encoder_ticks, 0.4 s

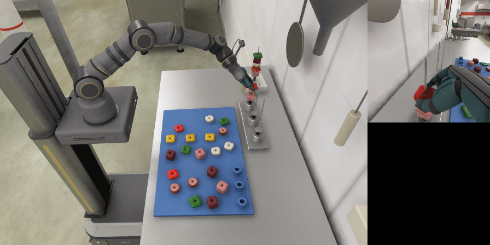R joints -20 53 0 63 118 -58 -22, 685 77 142, 68 0 -73, -1 -100 0, 17, tips 14 22 105, 12 67 106, 5 37 56. Torso joints 577. Base. Camera 463 -767 794, -6 70 -71, 100 1 -7
1816,2650,2048,2770,3388,1384,1803,17,14,22,105,12,67,106,5,37,56,577,0,0,2048

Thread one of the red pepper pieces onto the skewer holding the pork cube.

1796,2686,2014,2778,3392,1416,1842,2,14,27,104,12,63,105,5,37,57,578,0,0,2048
